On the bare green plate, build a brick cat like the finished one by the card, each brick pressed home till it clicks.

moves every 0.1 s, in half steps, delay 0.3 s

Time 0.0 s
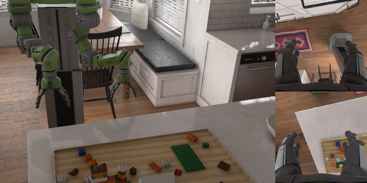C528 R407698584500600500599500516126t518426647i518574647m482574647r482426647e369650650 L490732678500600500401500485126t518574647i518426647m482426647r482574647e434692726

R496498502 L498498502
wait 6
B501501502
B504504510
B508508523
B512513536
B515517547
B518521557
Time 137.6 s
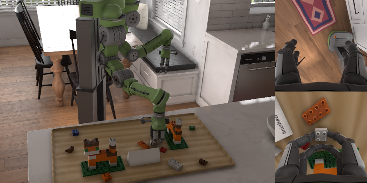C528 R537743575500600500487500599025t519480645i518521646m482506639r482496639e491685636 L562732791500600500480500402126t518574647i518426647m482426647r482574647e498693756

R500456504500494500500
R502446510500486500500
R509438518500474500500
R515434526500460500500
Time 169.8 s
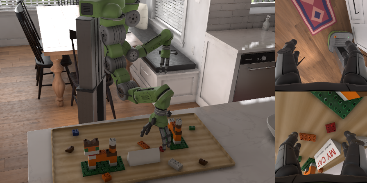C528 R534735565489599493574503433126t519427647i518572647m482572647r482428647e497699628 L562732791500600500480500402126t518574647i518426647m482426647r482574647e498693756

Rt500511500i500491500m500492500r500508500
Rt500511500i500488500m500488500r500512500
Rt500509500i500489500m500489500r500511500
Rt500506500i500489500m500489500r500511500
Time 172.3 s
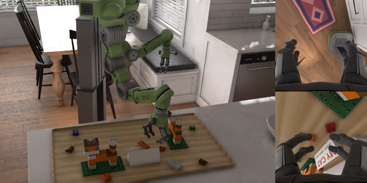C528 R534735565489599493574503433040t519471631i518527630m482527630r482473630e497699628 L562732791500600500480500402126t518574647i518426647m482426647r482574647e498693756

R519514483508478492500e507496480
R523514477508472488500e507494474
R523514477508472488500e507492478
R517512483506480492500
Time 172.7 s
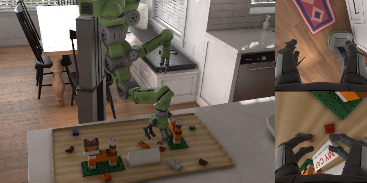C528 R536736564491599494578503437039t519473630i518528630m482528630r482472630e497698627 L562732791500600500480500402126t518574647i518426647m482426647r482574647e498692756

R510510492502488494500
R502508498500494496500
R498504502
R498502502500500500500
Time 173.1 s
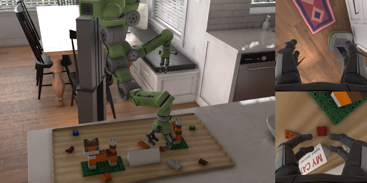C528 R541740560499600499588501453039t519473630i518528630m482528630r482472630e499696621 L562732791500600500480500402126t518574647i518426647m482426647r482574647e498693756

hold
hold
hold
hold
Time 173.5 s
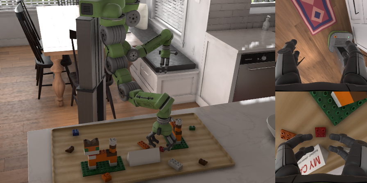C528 R541741559500600500589500455039t519473630i518528630m482528630r482472630e499697621 L562732791500600500480500402126t518574647i518426647m482426647r482574647e498693756

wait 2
R498510502
R498522502
R498526502
R498526502
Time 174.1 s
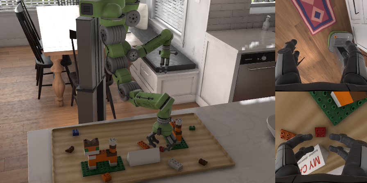C528 R542741559500600500589500455039t519473630i518528630m482528630r482472630e499696621 L562732791500600500480500402126t518574647i518426647m482426647r482574647e498693756

R498520500
R498516500
R498508500
R498506502
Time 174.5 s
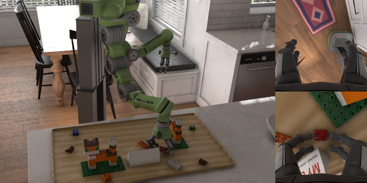C528 R542748559500600500589500455039t519473630i518528630m482528630r482472630e499698622 L562732791500600500480500402126t518574647i518426647m482426647r482574647e498693756

hold
hold
hold
Rt500505501i500495501m500495501r500505501
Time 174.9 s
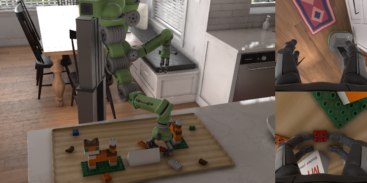C528 R542749559500600500589500455039t519473630i518528630m482528630r482472630e499698622 L562732791500600500480500402126t518574647i518426647m482426647r482574647e498693756

Rt500511501i500489501m500489501r500511501
Rt500511500i500488500m500488500r500512500
Rt500509500i500488500m500488500r500512500
Rt500496499i500498499m500500499r500500499
Rt500498498i500495497m500500498r500500498
Rt500501497i500492495m500498497r500502497
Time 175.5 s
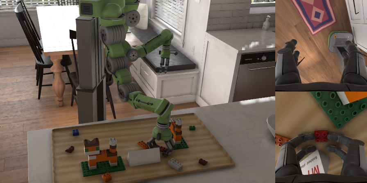C528 R542749559500600500589499455027t519479631i518522631m482519631r482480631e499698622 L562732791500600500480500402126t518574647i518426647m482426647r482574647e498693756

Rm500496497
Rt500507499i500490498m500494498r500506498
Rm500495499
R496500504
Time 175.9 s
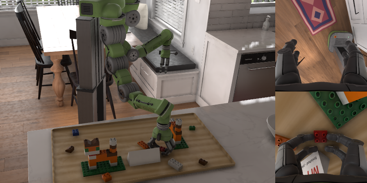C528 R542749559500600500589500455028t519477629i518520629m482516629r482484629e499698622 L563732791500600500480500402126t518574647i518426647m482426647r482574647e498693756

R496496502i500490497
R496492502
R496488502
R498474502
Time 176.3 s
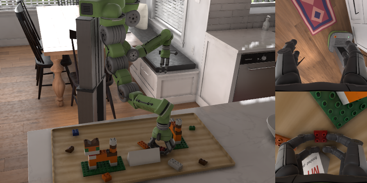C528 R542749559500600500589499455026t519478630i518520630m482510627r482489627e499698622 L562732791500600500480500402126t518574647i518426647m482426647r482574647e498693756

R498454502
R500438504500496500500
R500426506500490500500
R502420508500480500500
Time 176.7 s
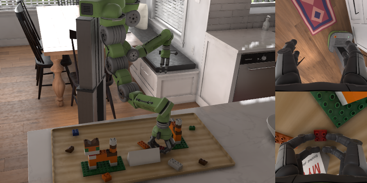C528 R541746559500600500589500455025t519478631i518519631m482509627r482489627e499698622 L562732791500600500480500402126t518574647i518426647m482426647r482574647e498693756

R502416514502466502500
R505416522502452502500
R507420528500440500500
R507432530500432500500
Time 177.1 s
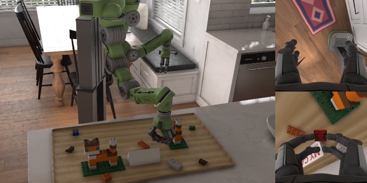C528 R542731560501600499593499462025t519478631i518519631m482509627r482490627e500693621 L562732791500600500480500402126t518574647i518426647m482426647r482574647e498693756

R507446532500428502500
R509460532502428502500
R509472530502428500500
R509484530500428500500
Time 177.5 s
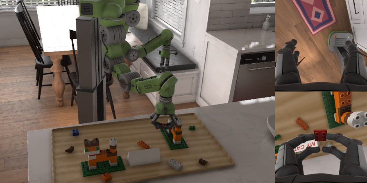C528 R543715565500600499600500503025t519478631i518519631m482509627r482490627e500681623 L562732791500600500480500402126t518574647i518426647m482426647r482574647e498693756

R509494530500428500500
R507502530502428500500
R507506530502428500500
R507508532500428500500
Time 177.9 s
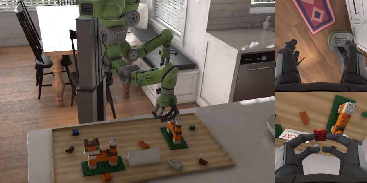C528 R546709572500600500584500554025t519478631i518519631m482509627r482490627e499674627 L562732791500600500480500402126t518574647i518426647m482426647r482574647e498693756

R507506532500428500500
R507504530500430500500
R507500530500430500500
R509498530500428500500e496500514
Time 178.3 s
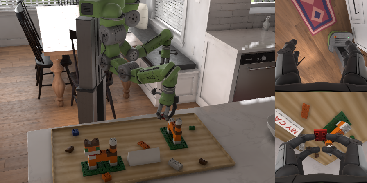C528 R547710578500600500545500590025t519478631i518519631m482509627r482490627e498672632 L562732791500600500480500402126t518574647i518426647m482426647r482574647e498693756

R507498532500428500500e498508512
R507498532502428500500e498508512
R507496530502428500500e498502512
R509498530500428500500e498502512
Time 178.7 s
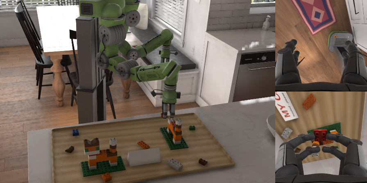C528 R550710584500600500493500600025t519478631i518519631m482509627r482490627e497671636 L562732791500600500480500402126t518574647i518426647m482426647r482574647e498693756

R509500530500428500500e498504514
R507504530500428500500
R507510530500430500500
R507518530500430500500
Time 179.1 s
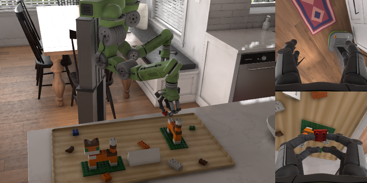C528 R552710591500600500443500582025t519478631i518519631m482509627r482490627e496672638 L562732791500600500480500402126t518574647i518426647m482426647r482574647e498693756

R507524530502428500500
R507528530502430500500
R507530528500432498500
R505532524500440498500
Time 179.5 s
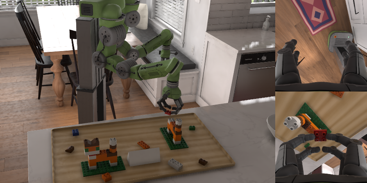C528 R554712597500600500409500542025t519478631i518519631m482509627r482490627e495673642 L562732791500600500480500402126t518574647i518426647m482426647r482574647e498693756

R503530520500454500500
R502526514500468500500
R500522508500482500500
R498518502
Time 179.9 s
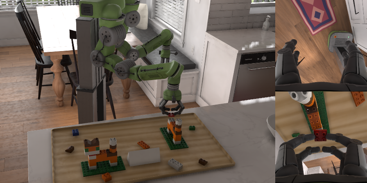C528 R555719603500600500400500493025t519478631i518519631m482509627r482490627e493675645 L562732791500600500480500402126t518574647i518426647m482426647r482574647e498693756

R498512500500498498500
Re506530496
hold
hold
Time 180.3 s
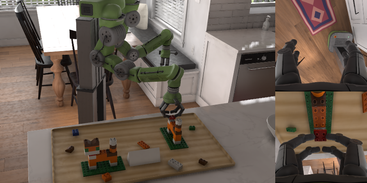C528 R556724605499600500403499478025t519478631i518519631m482509627r482490627e493677646 L562732791500600500480500402126t518574647i518426647m482426647r482574647e498693756

hold
hold
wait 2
R500500500506500502500
R500502498512498502500
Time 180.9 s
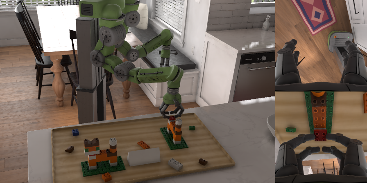C528 R556725605500600500403500477025t519478631i518519631m482509627r482490627e493678646 L562732791500600500480500402126t518574647i518426647m482426647r482574647e498693756

R500504498510498500500
R498506500
R496510502
R496516502
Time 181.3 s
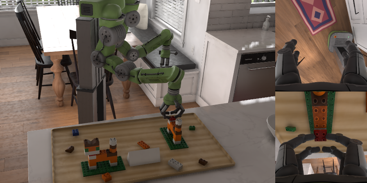C528 R556725605499600505403501476025t519478631i518519631m482509627r482490627e494677644 L562732791500600500480500402126t518574647i518426647m482426647r482574647e498693756

R496522502
R496524502
R496524502
hold
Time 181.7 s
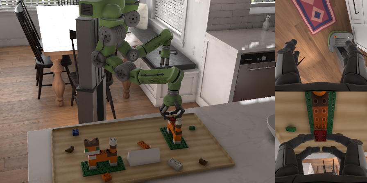C528 R556726604500600505403502476026t519478630i518519630m482509627r482490627e494678644 L562732791500600500480500402126t518574647i518426647m482426647r482574647e498693756

hold
Re506526496
hold
hold
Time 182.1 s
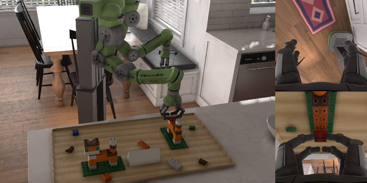C528 R557727605501600504403502476026t519478629i518520629m482509627r482490627e494679644 L562732791500600500480500402126t518574647i518426647m482426647r482574647e498693756

R496512500
R496506500
R496506500
hold
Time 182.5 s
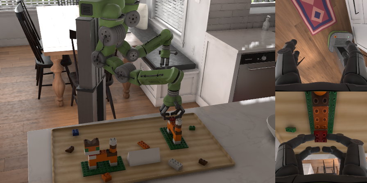C528 R557727605501600504403502476026t519478628i518520630m482509627r482490627e494680644 L562732791500600500480500402126t518574647i518426647m482426647r482574647e498693756

hold
R496506500
R498504500
R498500500
R498494500
R498490500
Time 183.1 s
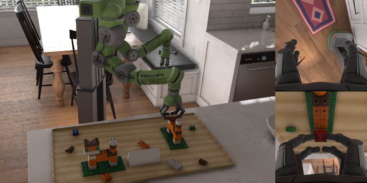C528 R557726605500600505403502476026t519478629i518520630m482509627r482490627e494679644 L562732791500600500480500402126t518574647i518426647m482426647r482574647e498693756

R500490500
R498494502
R496496502t500507496
hold
